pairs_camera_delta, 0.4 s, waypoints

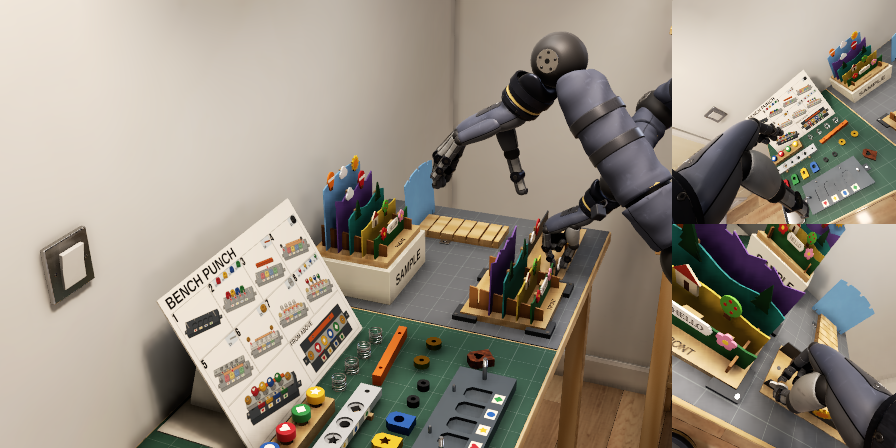R 484 82 1874, 4 90 43, -90 -15 41, 0, tips 15 37 125, 16 57 126, 6 44 74, -10 40 66, -21 40 59. L 216 -63 1274, 4 90 43, 89 16 -42, 96, tips 15 12 123, 21 -106 124, 4 -106 125, -13 -107 122, -28 -104 102. Base. Camera 929, -4 -90 -43

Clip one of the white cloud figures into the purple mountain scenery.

R: position x=-8 y=-24 z=-17 grip=+1 thumb thumb_x=+2 thumb_y=+13 thumb_z=-4 index index_x=+2 index_y=-11 index_z=-4 middle middle_x=+0 middle_y=+0 middle_z=-5 ring ring_x=+0 ring_y=+0 ring_z=-4 little little_x=+1 little_y=+0 little_z=-3 | L: position x=+0 y=+0 z=+0 | base forward=+0 left=+0 turn_left=+0.0
